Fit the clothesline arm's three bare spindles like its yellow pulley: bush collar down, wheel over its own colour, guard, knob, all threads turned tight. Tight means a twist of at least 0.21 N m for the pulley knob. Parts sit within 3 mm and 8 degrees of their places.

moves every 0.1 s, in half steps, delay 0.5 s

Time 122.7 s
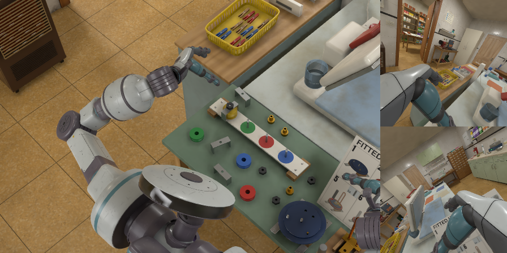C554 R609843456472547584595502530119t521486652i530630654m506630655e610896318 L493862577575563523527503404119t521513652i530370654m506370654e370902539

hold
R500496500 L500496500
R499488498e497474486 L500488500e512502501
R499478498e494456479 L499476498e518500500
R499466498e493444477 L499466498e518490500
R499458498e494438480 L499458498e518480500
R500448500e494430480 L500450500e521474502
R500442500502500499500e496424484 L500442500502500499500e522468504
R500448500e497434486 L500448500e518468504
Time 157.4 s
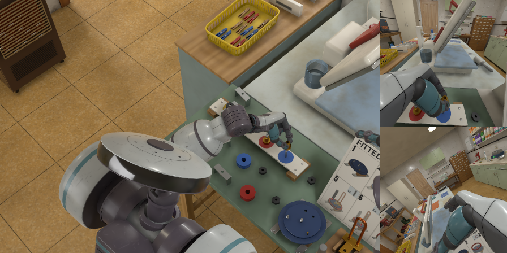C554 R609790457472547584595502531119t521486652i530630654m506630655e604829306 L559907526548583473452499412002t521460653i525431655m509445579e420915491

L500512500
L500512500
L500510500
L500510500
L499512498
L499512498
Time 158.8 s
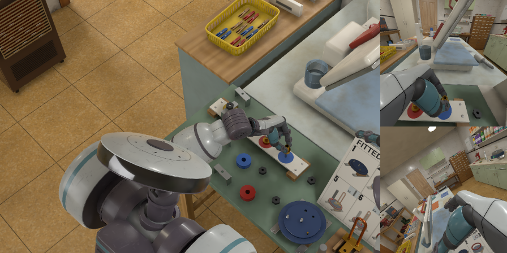C554 R609790457472547584595502531119t521486652i530630654m506630655e604829306 L559913526547583472451498413002t522460653i525431655m509444578e418916489

L500510500
L500510500
L500512500
L500512500
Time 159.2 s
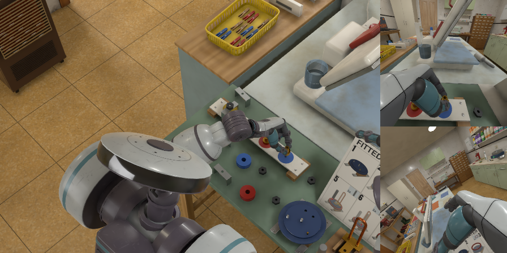C554 R609790457472547584595502531119t521486652i530630654m506630655e604829306 L559916526547583472451498413002t522460653i525431655m509444578e418916488

L500512500
L500512500
L498512501
L500510500
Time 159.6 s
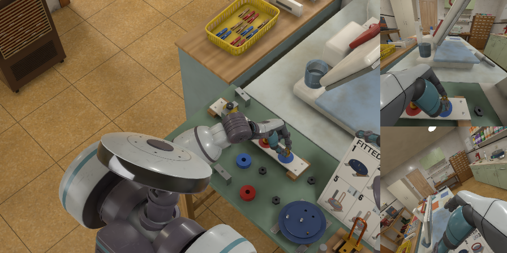C554 R609790457472547584595502531119t521486652i530630654m506630655e604829306 L559918526547583472451498413002t522460653i525431655m509444578e417917487

L500510500
L500510500
hold
hold
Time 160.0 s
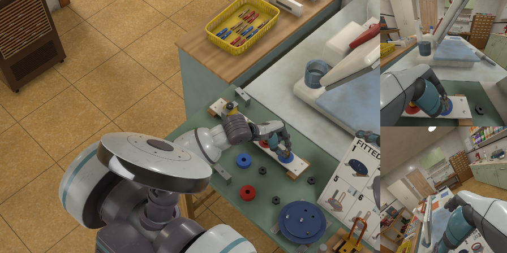C554 R609790457472547584595502531119t521486652i530630654m506630655e604829306 L559921526547583472451498413002t522460653i525431655m509444578e416917486

L500500500
hold
hold
hold
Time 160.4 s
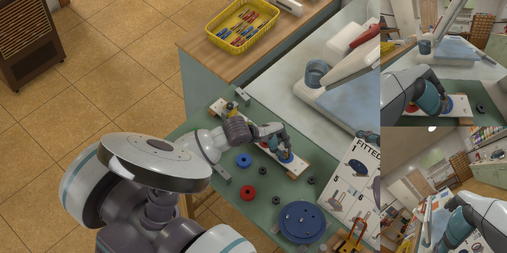C554 R609790456472547584595502531119t521486652i530630654m506630655e604829306 L559923526547583472451498413002t522460653i525431655m509444578e416917486

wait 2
Lt502490497i501509497
L500498500t500499500i500501500
Lt500501500i500499500
L500496500
Lt500501500i500499500
L500496500
Lt500504500i499496500
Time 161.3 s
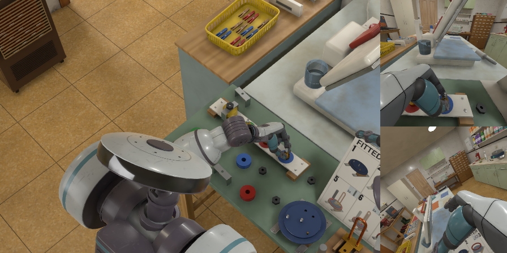C554 R609790456472547584595502531119t521486652i530630654m506630655e604829306 L559923526547583472451498413003t522461653i524430655m509444578e416917486

L500494500t500508500i499488499m500501506
L495480503t500510500i498486499m500501505
L489464505500502500500t499511500i498486500m500501509
L477450498500506500500t499511500i498488500m500499505
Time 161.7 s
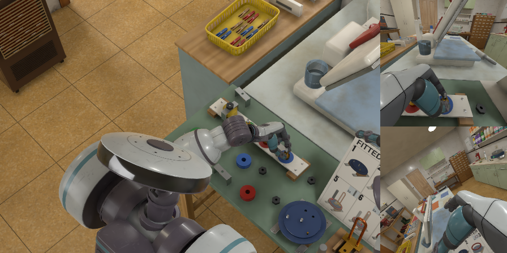C554 R609790457472547584595502531119t521486652i530630654m506630655e604829306 L559922526547583472451498413006t522462653i524428655m509444578e416917486

L461446486500510500500t500512500i499489500m499500507
L443462464503514501500t500512500i499489500m499501506
L429484444501518502500t501512500i500489500
L422504432501520502500t500511500i500490500m500500502
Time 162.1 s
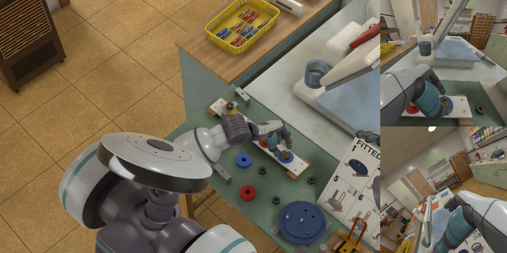C554 R609790456472547584595502531119t521486652i530630654m506630655e604829306 L558918527547583472451499413022t522472653i523415655m509445584e416916488

L423516429501520502500t500506500
L429532431501520502500t500502500
L432540438501518502500t500499500
L440544445498518501500t500498500
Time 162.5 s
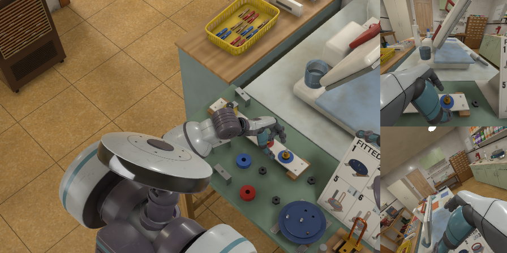C554 R609790457472547584595502531119t521486652i530630654m506630655e604829306 L546910519544584469443499418043t521486653i521401655m508446592e405914490

L449542454498516501500e426476486
L460536462500512500500e441478490
L468532469500510500500e456484489
L484528477e477494490
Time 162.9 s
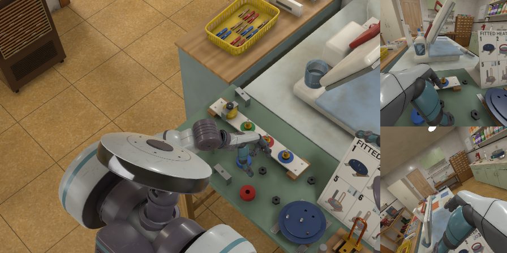C554 R609790456472547584595502531119t521486652i530630654m506630655e604829306 L531915505539585465432500426052t521492653i521394655m508446593e386912485

L497520486e494500492
L501512493e500502496
Le502500499
hold
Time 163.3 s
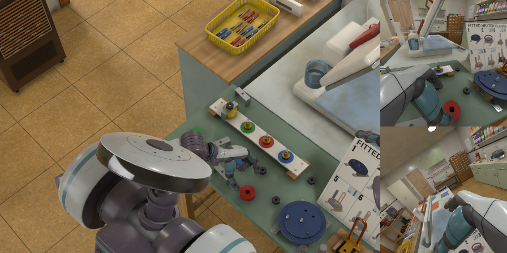C554 R609790457472547584595502531119t521486652i530630654m506630655e604829306 L521923496535585461425500433051t521491653i521394655m508445593e372908482

hold
hold
hold
hold
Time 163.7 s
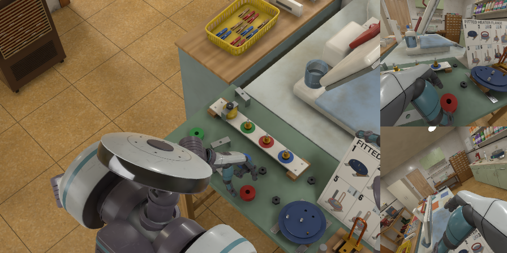C554 R609790457472547584595502531119t521486652i530630654m506630655e604829306 L521926494534585461425500434051t521491653i521394655m508445593e371908480

L505512497501502502500t500497500i500503500
L510522493t500495500i500505500
L512526489500500500500
L511524487t500496500i500505500
L508520489t500496500i500505500
L505514493t500496500i500505500
L503508496t500496500i500505500
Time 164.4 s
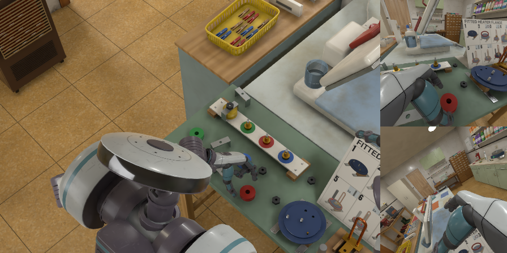C554 R609790456472547584595502530119t521486652i530630654m506630655e604829306 L521928494533586461424499435049t521489653i521396655m508445593e372908480

Lt500496500i500505500
Li500505500
Lt499496500i500505500
Lt499495500i500505500
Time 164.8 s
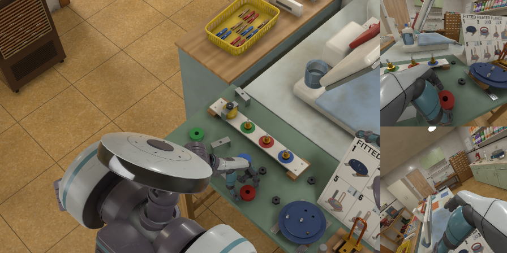C554 R609790456472547584595502531119t521486652i530630654m506630655e604829306 L524932491534586461425500434040t521484653i521402655m508445593e374910477

Li500505500
Lt499495500i500502500
Li501505499
Lt500489498i502511498m500500497
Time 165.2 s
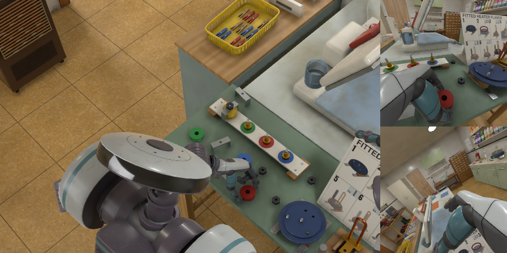C554 R609790456472547584595502531119t521486652i530630654m506630655e604829306 L524933491534586461425499434035t522482653i522408655m508446593e374910477

Lt500482497i502517496m500501496
Lt500481497i502516497
Lt500481497i502517497m500500496
Lm500500496
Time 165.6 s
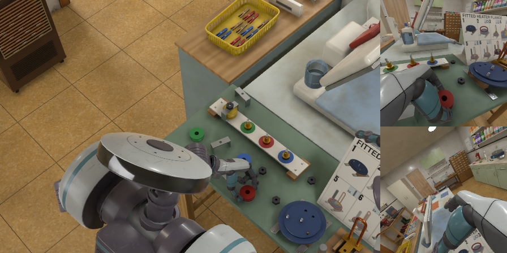C554 R609790456472547584595502531119t521486652i530630654m506630655e604829306 L524933491534586460425499434033t522481654i522410655m508446593e374910477

Lm500500496
L501500502m500500496
L502484504
L503464510502498499500m500500496
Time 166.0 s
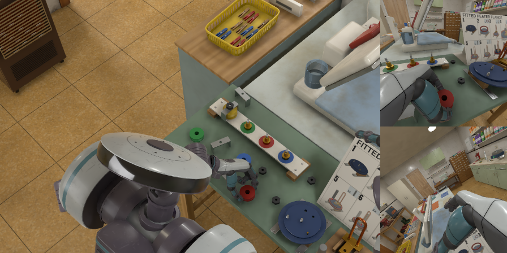C554 R609790456472547584595502531119t521486652i530630654m506630655e604829306 L524933491533586460425499434029t522479653i522413654m508446588e374911477

L510452529500492500500
L517452550500484500500m500499497
L524450569500480500500
L529448582498476501500
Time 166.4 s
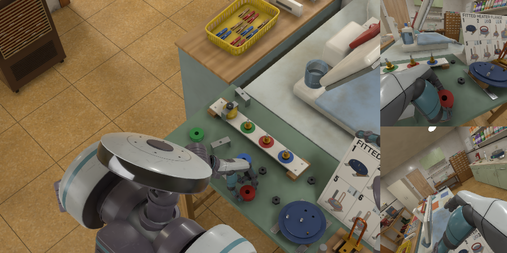C554 R609790456472547584595502531119t521486652i530630654m506630655e604829306 L524932491534586461425499434029t521479653i522412655m509446583e374911477

L534450588499474503500
L533456591501474502500
L533464591501474502500
L533472591500474500500
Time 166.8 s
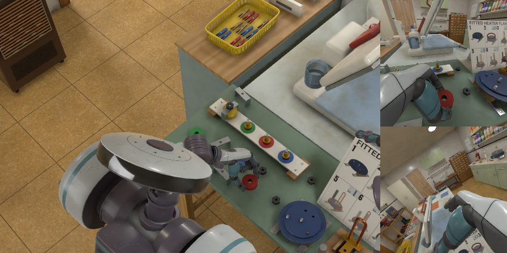C554 R609790456472547584595502530119t521486652i530630654m506630655e604829306 L528920504538585465433499426030t521479653i522412655m509445580e381912481

L532480585500476500500t502482497m500499499
L529488578501480502500
L524492564501484502500
L519494551503486501500
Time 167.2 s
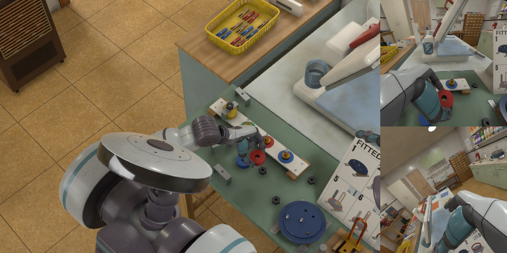C554 R609790457472547584595502530119t521486652i530630654m506630655e604829306 L534912521543586471447498415030t521479653i522412655m509445580e395913487

L512504532502490499500
L506512515502494499500
L501512506
hold
